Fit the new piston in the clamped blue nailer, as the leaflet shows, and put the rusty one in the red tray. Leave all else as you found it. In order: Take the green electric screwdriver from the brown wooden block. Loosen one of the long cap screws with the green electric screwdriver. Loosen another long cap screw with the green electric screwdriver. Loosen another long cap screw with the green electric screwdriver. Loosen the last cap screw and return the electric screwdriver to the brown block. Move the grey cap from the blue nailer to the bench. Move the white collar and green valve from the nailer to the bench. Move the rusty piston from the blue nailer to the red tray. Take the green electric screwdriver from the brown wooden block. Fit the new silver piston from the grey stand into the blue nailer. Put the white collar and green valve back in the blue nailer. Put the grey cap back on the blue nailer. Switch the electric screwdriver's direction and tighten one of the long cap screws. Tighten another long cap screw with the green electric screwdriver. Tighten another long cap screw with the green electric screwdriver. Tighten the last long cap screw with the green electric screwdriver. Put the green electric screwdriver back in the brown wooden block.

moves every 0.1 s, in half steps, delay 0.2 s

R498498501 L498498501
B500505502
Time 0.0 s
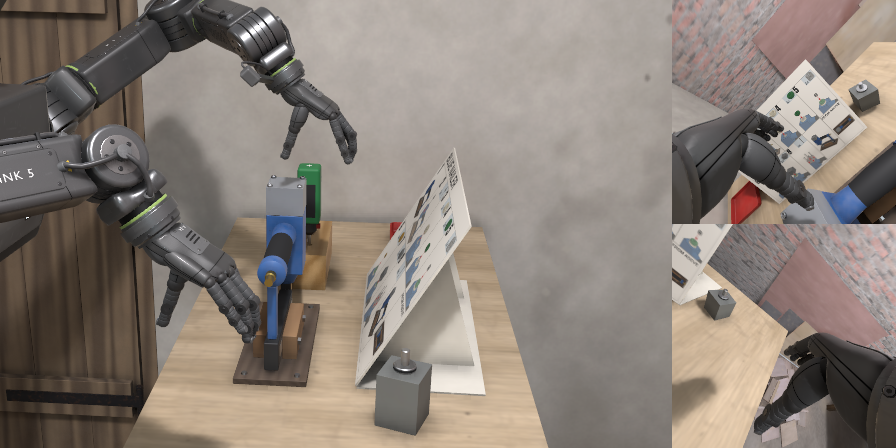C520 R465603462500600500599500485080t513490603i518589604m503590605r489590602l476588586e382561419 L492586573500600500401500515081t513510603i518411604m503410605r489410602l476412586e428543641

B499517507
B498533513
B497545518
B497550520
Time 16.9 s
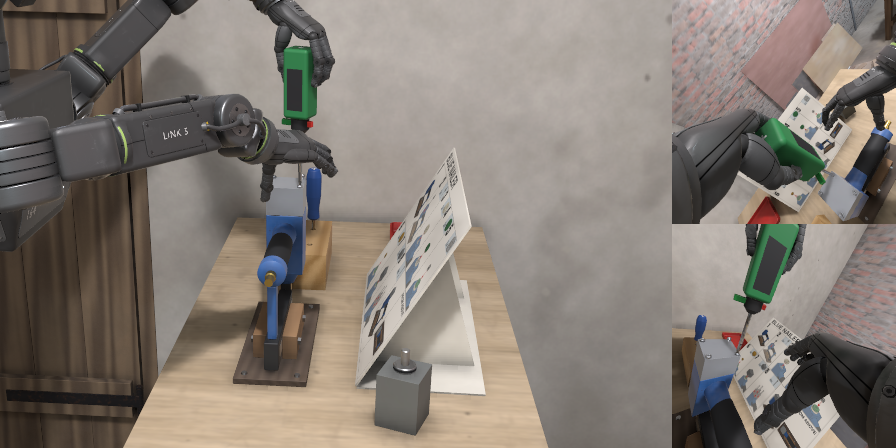C520 R485589553510588546581465548080t513490603i518589604m503590605r489590602l476588586e415559463 L485558582499600498408500540036t513483604i518434606m503434605r489443602l477440592e425528657

L500516500
L501514502r500499500
hold
hold
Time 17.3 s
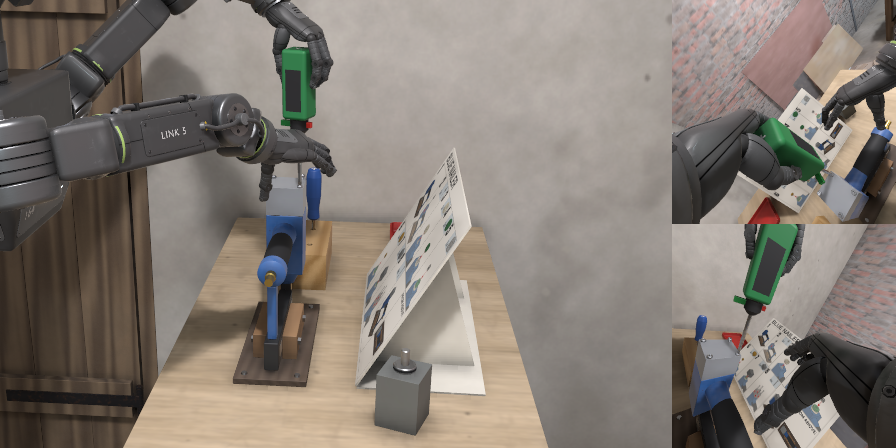C520 R484589553510588546580465548080t513490603i518589604m503590605r489590602l476588586e415559463 L485558582500600497408501540036t513483604i518435605m503434605r489444602l477440592e425528657

Lm500514497r501501500
L500514500
L500512500
hold
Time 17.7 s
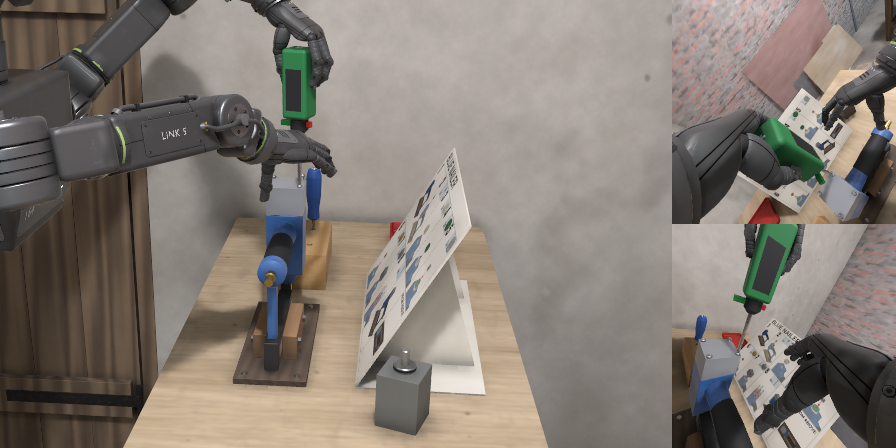C520 R484589553510588546580465548080t513490603i518589604m503590605r489590602l476588586e415559463 L485558582500600497408501540036t513483604i518435605m503434605r490444602l477440592e425528657

Lr500499500
hold
hold
Lr500502499
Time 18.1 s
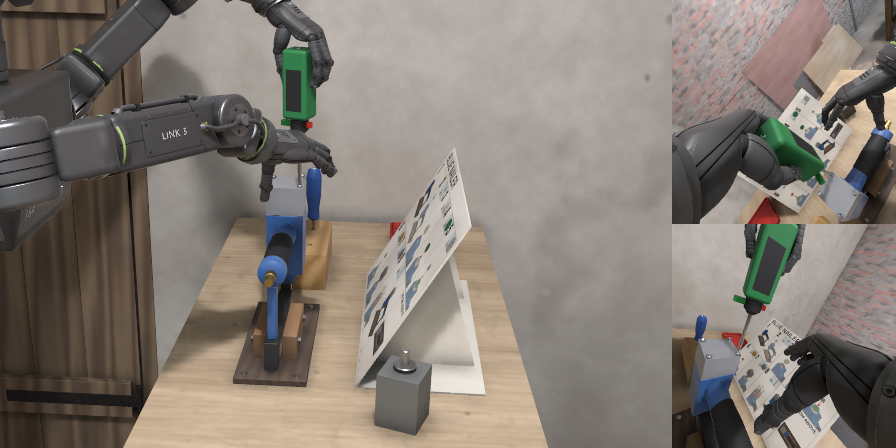C520 R484589553510588546580465548080t513490603i518589604m503590605r489590602l476588586e415559463 L485558582500600497408501540036t513483604i518435605m503434605r490443602l477440592e425528657

L501514502
hold
hold
L501514502
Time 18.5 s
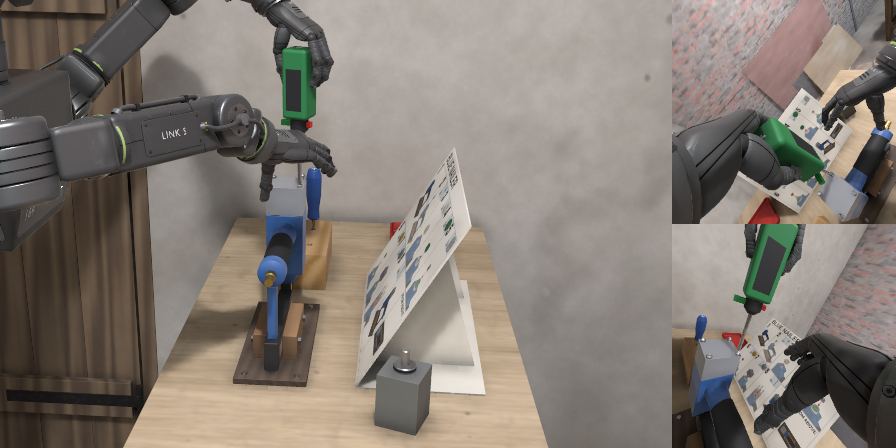C520 R484589553510588546580465548080t513490603i518589604m503590605r489590602l476588586e415559463 L485558582500600497408501540036t513483604i518435605m503434605r490444601l477440592e425528657

hold
L500514500
hold
hold
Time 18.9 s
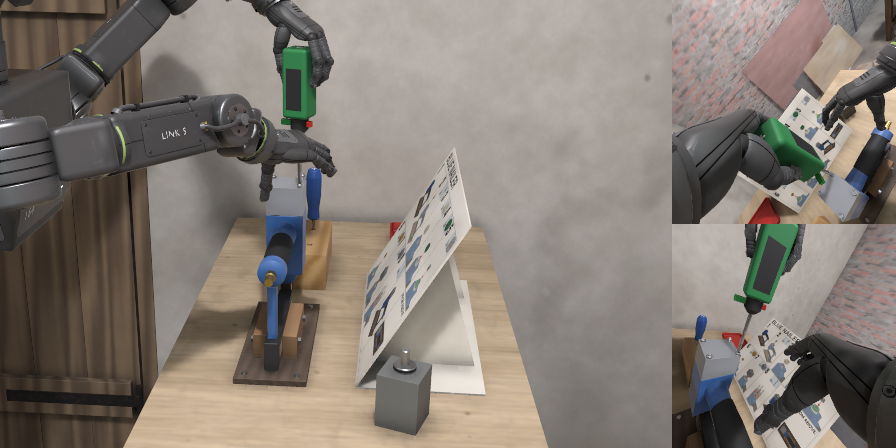C520 R484589553510588546580465548080t513490603i518589604m503590605r489590602l476588586e415559463 L485558582500600497408501540036t513483604i518435605m503434605r490444601l477440592e425528657

L501514502501500502500
L501514502
hold
hold
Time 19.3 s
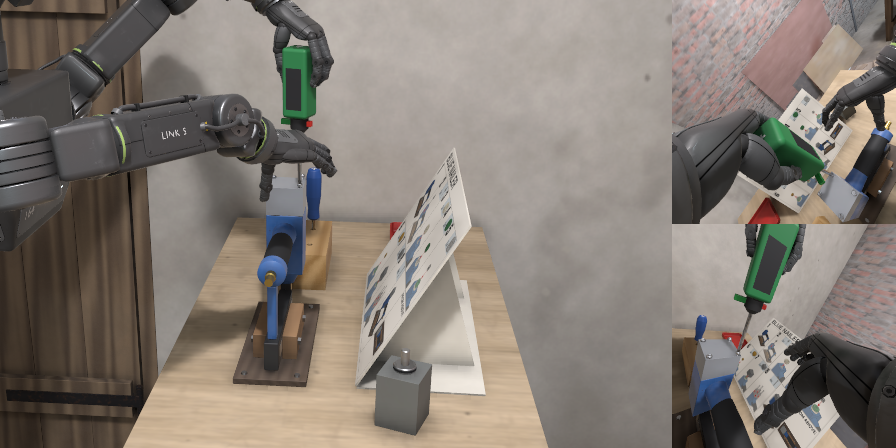C520 R484589553510588546580465548080t513490603i518589604m503590605r489590602l476588586e415559463 L485557582500600497408501540036t513483604i518435605m503434605r490444601l477440592e425528657

hold
L499514502
hold
hold
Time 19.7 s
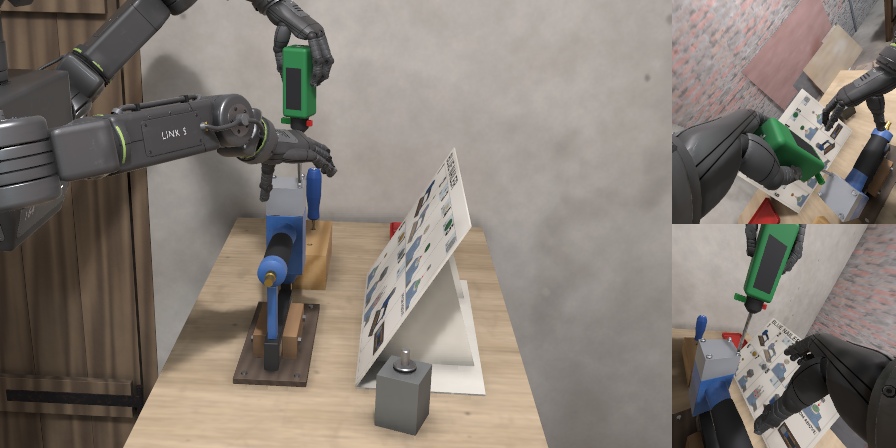C520 R484589553510588546580465548080t513490603i518589604m503590605r489590602l476588586e415559463 L485557582500600497408501540036t513483604i518435605m503434605r490444601l477440592e425528657

hold
hold
hold
hold
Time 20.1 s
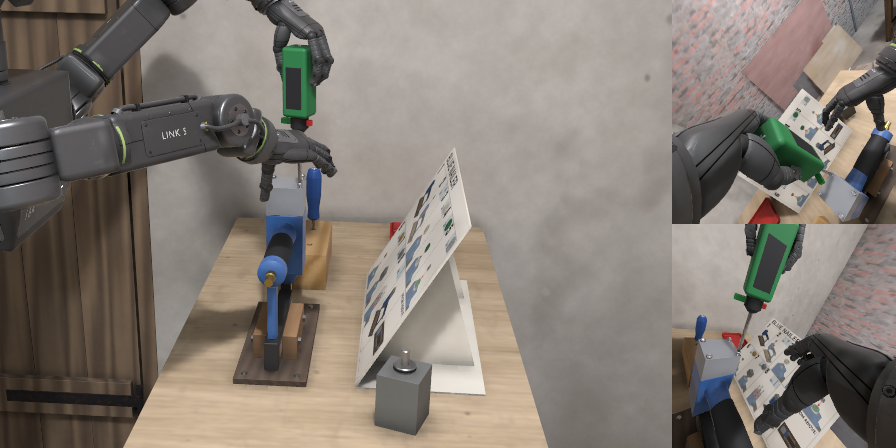C520 R484589553510588546580465548080t513490603i518589604m503590605r489590602l476588586e415559463 L485557582500600497408501540036t513483604i518435605m503434605r490444601l477440592e425528657

L500496500
L498480501
L486476502501500502500
L469478502m500515496r500500501
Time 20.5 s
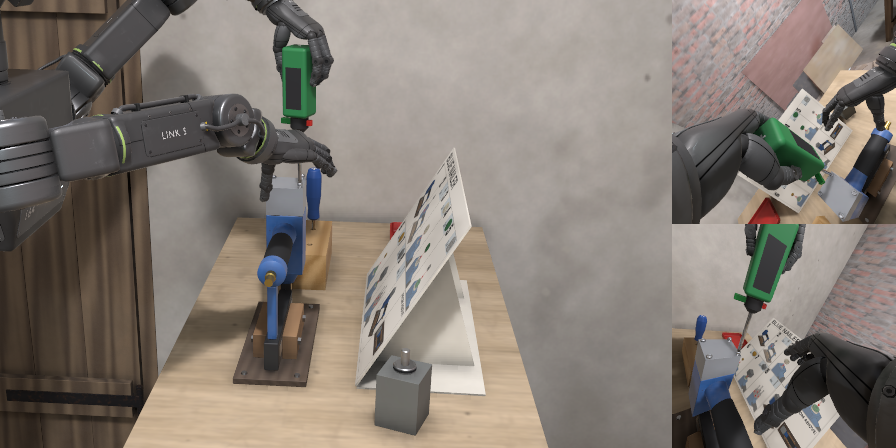C520 R484589553510588546580465548080t513490603i518589604m503590605r489590602l476588586e415559463 L485557582500600497408501540036t513483604i518435605m503434605r490444601l477440592e425528656

L447484504
L435492505501500502500t505462483r500499501
L441500506r499496501e478492518
L454506504
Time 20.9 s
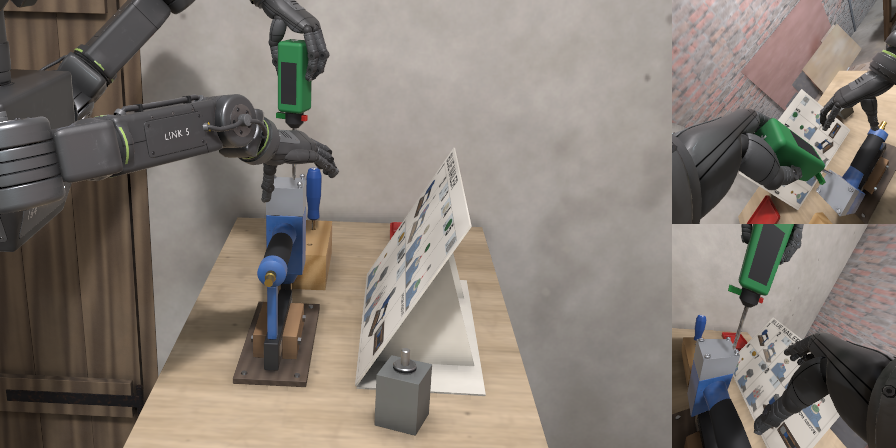C520 R485589553510588546580465548080t513490603i518589604m503590605r489590602l476588586e415559463 L481554582499600497408500540036t513483604i518435605m503434606r490444602l477440592e423527658

L471506502
Lr501502499
Lr501504499
hold
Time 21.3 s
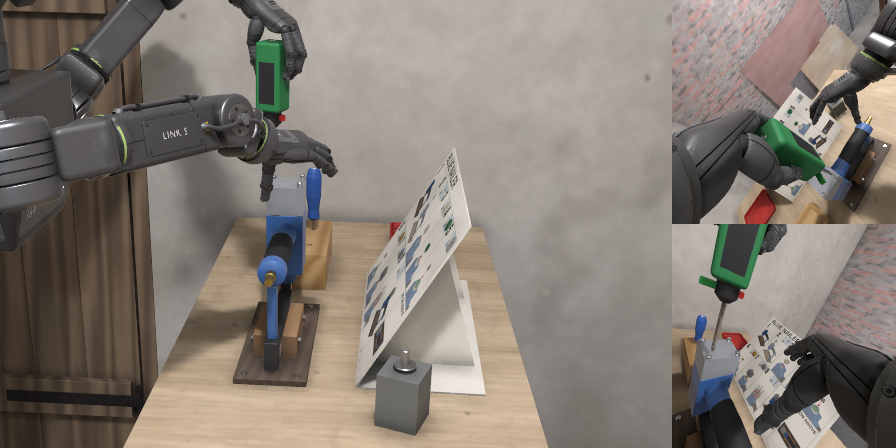C520 R485589553510588546581465548080t513490603i518589604m503590605r489590602l476588586e415559463 L474555583498600498408499540036t513483604i518435605m503434606r489441603l477440592e420526660

hold
Lt504462483r500499500
hold
L496502501
L496508499
L496514501r500502499
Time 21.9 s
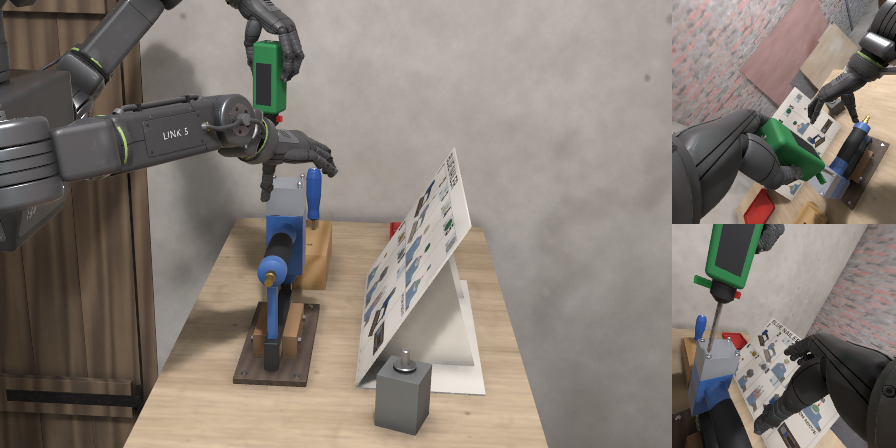C520 R485589553510588546581465548080t513490603i518589604m503590605r489590602l476588586e415559463 L474555583498600498408499540036t513483604i518435605m503434606r490443602l477440592e420526660

L496516501
L496516501
L496516501
L496518501
